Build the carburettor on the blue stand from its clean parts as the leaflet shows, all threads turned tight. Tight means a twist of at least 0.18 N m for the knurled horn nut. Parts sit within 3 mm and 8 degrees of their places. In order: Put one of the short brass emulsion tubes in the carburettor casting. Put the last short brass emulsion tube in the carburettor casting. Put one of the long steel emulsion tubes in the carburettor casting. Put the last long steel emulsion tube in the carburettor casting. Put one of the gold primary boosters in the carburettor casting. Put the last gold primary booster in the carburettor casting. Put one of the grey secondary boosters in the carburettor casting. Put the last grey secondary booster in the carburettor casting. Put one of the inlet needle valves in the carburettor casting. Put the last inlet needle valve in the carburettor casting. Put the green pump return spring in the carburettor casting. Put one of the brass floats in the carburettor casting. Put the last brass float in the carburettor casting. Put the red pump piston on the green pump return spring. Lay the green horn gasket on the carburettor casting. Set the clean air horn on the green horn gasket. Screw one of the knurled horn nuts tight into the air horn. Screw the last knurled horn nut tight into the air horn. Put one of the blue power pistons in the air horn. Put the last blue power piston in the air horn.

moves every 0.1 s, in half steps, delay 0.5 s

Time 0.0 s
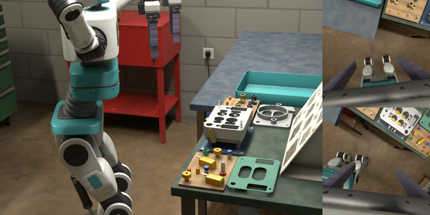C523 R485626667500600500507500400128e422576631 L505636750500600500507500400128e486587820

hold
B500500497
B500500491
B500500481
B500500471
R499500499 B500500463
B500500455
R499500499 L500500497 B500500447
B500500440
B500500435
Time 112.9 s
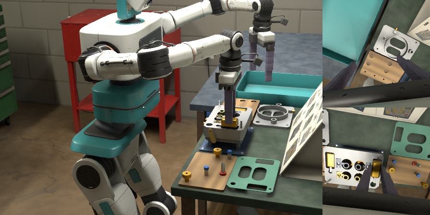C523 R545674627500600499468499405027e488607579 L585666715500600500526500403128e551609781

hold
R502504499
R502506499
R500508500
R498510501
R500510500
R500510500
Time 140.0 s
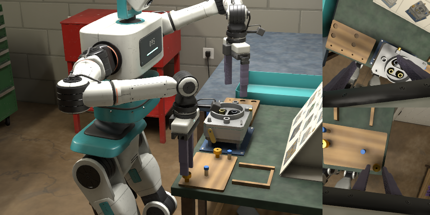C523 R507690576500600500468500405037e435621559 L557664674500600499526499403128e556601747

L538508593e476518571
L535508586e476518562
L526506563e480512544
L516504539
L508500516
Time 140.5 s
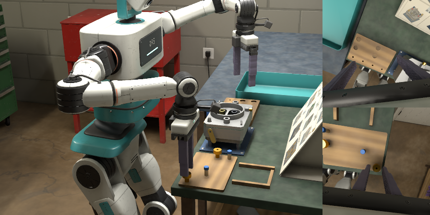C523 R508690576500600500468500405037e434621559 L568665701500600499526499403128e553605772

L502500504
hold
hold
R500508500
R499516498
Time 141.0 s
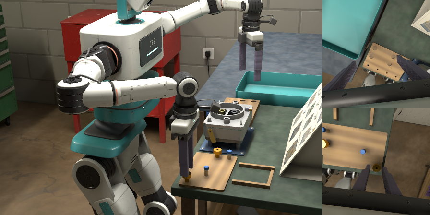C523 R508690576500600500468500405037e434621559 L575666718500600499526500403128e548609787

R499518498
R500516500
R500510500
hold
hold
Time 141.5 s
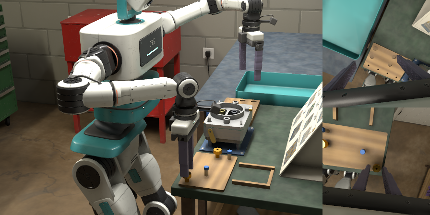C523 R508691576500600500468500405037e435621559 L575666718500600500526500403128e548609787

R500500500500500500462
hold
hold
hold
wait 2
R500498500
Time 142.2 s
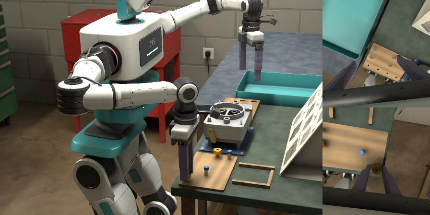C523 R508694576500600500468500405037e435622559 L575666718500600500526500403128e548609787

R501484502500498500500
R505468504500496500500
R514446515500492500500e516478501
R528430528500488500500
R541430544500486500500
R551438555501484502500
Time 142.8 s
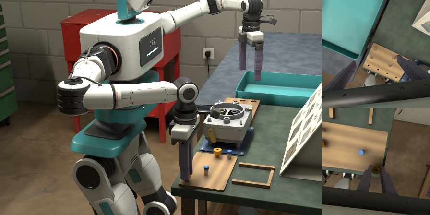C523 R507694576500600500468500405025e435622559 L575666718500600500526500403128e548609787

R558448560500482500500
R561456566500482500500
R562462569502484499500e581468526
R565468570502482499500e579468531
R567474569500482500500e580474538
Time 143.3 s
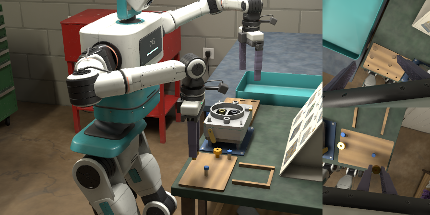C523 R515677584500600500478500402025e442617559 L575666718500600500526500403128e548609787

R567480569499482498500e578480543
R568484571501482497500e576484548
R566490572502480499500
R561502566500480500500
R553510556499482498500
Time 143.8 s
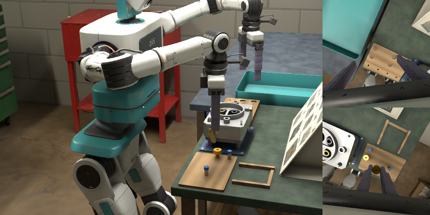C523 R533666602499600500495500400025e465608565 L575666718500600500526500403128e548609787

R533516535501486497500
R514518515501492497500
R504512503
hold
hold
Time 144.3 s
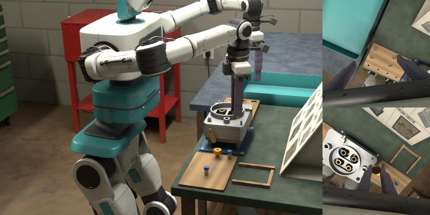C523 R551664621499600499513500401025e487604579 L575666718500600500526500403128e548609787

hold
hold
R500500500
hold
R500504500
R500508500
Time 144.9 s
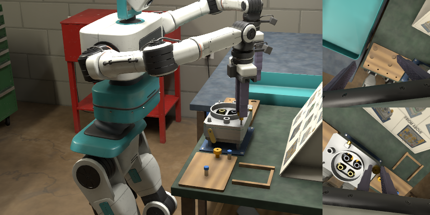C523 R554667624500600500519500402025e492606583 L575666718500600500526500403128e548609787

R500512500
R500512500
R500510500
R500510500
hold
R500500500
hold
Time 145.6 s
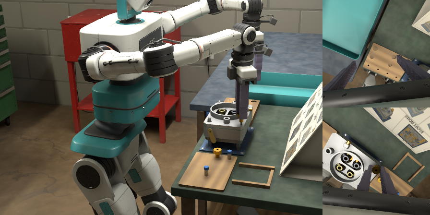C523 R554669624500600500519500402025e492607583 L575666718500600500526500403128e548609787

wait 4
R500500500500506500500
R500500500500542500500
R500500500500582500500
R500500500500600500500
R500500500500602500500
R500500500500602500500e496486502
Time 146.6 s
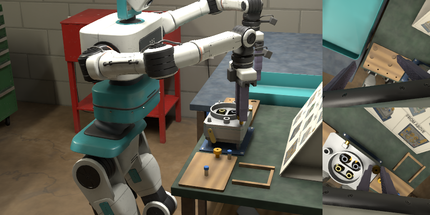C523 R554671624500600500519500402025e492607582 L575666718500600500526500403128e548609787

R500500500500602500500
R500500500500602500500
R500500500500602500500
R500500500500602500500e497484504
R500500500500602500500
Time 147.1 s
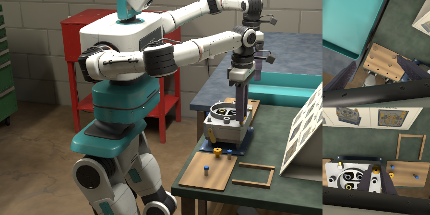C523 R554671624500600500449500414025e492606583 L575666718500600500526500403128e548609787

R500500500500602500500
R500498500500602500500
R500498500500602500500e496482506
R500498500500602500500
R500498500500602500500
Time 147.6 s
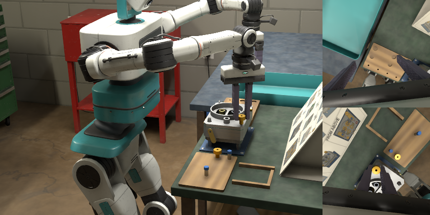C523 R554671624500600500400500494025e491603584 L575666718500600500526500403128e548609787

R500498500500602500500
R500498500500602500500
R500498500500602500500e497480508
R500498500500602500500
R500498500500602500500
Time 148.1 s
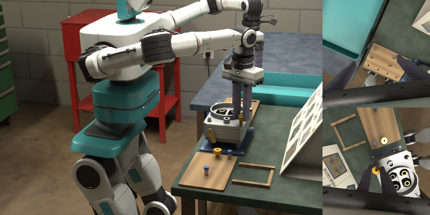C523 R554671624500600500440500580025e490599585 L575666718500600500526500403128e548609787

R500498500500602500500
R500498500500602500500e497478513
R500498500500602500500
R500498500500602500500
R500498500500602500500
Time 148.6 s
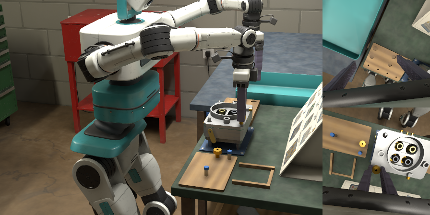C523 R554671624500600500533500595025e490594586 L575666718500600500526500403128e548609787

R500498500500602500500
R500498500500602500500e498474519
R500498500500596500510
R500498500500560500507
hold
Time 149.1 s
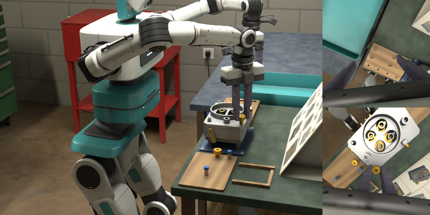C523 R554671624500600500597500526025e489589589 L575666718500600500526500403128e548609787

hold
hold
hold
R500502500500492500500
R500502500500454500500
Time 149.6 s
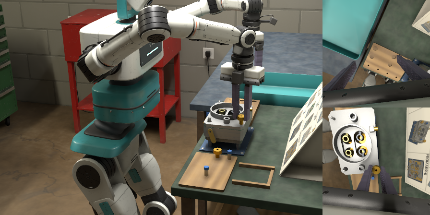C523 R554671624500600500583500445025e488584593 L575666718500600500526500403128e548609787

R500500500500414500500
R500500500500398500500
R500500500500394500500
R500500500500392500500
R500500500500392500500
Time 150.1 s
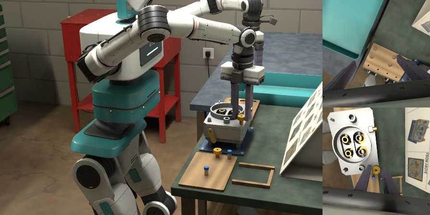C523 R554671624500600500584500446032e488584593 L575666718500600500526500403128e548609787

R500500500500392500500e503516492
R500500500500394500500
R500500500499394498500
R500500500500394500500
R500502500500392500500
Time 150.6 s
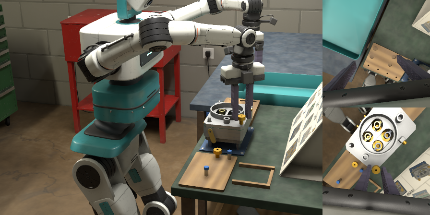C523 R554671624500600500593500536032e489590588 L575666718500600500526500403128e548609787

R500502500500392500500e502512495
R500500500500394500500
R500498500500394500500
R499500498500392500500
R500500500500392500500
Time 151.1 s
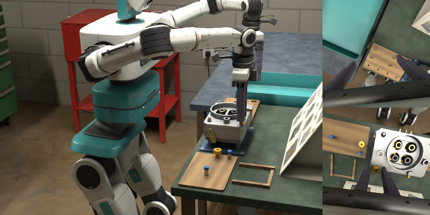C523 R554671624500600500518500598032e490596586 L575666718500600500526500403128e548609787

R498500501500394500500
R500500500500394500500e501508497
R500502500500392500500
R501500502500392500500
R500500500500394500500
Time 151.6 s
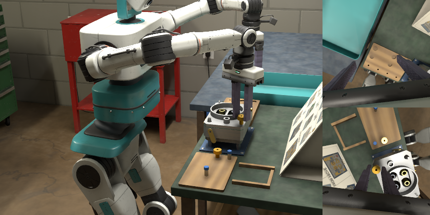C523 R554671624500600500424500565032e491600584 L575666718500600500526500403128e548609787

R500500500500394500500
R500500500500392500500e503506501
R500500500500392500500
R500500500500394500500
R500502500498398501500
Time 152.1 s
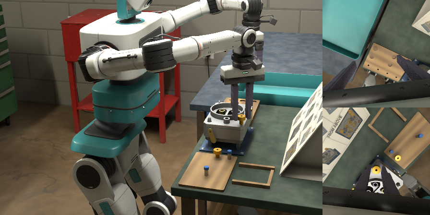C523 R554671624500600500405500469032e491604583 L575666718500600500526500403128e548609787

R500500500499422498500
R500502500500452500500
R499502498500478500500
R500500500
hold
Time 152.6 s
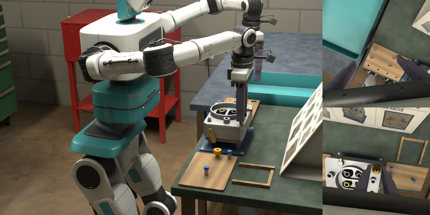C523 R554671624500600500478500403032e492607582 L575666718500600500526500403128e548609787

R500500500500500500468
hold
hold
hold
hold
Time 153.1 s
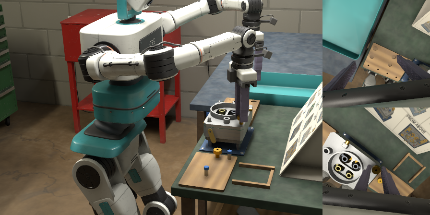C523 R554671624500600500519500402032e492609582 L575666718500600500526500403128e548609787

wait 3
R500500500500544500500
R500500500500588500500e500486504
R500500500500602500500
R500500500500602500500
R500500500500602500500
